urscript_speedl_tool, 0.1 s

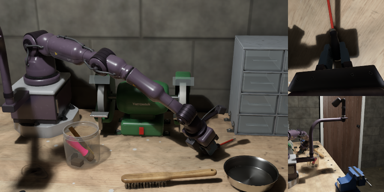R 204 594 1017, 47 81 36, 61 0 -79, 20. Camera 617, 0 38 93, 100 1 0

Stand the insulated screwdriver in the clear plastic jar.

speedl(in_tool([0.016, -0.018, -0.113, 0.09, -0.12, 0.18]), a=5)
rq_move(254)
